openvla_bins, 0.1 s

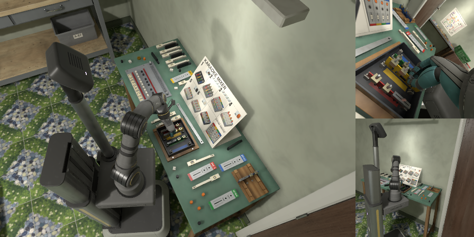R -37 75 1330, -1 50 87, 45 78 -44, 5, tips 12 31 104, 20 49 105, 4 49 105. Base. Camera 1247, 1 -51 -86

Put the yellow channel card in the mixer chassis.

128 129 129 128 128 128 0 128 128 128 128 128 128 128 128 128 128 128 128
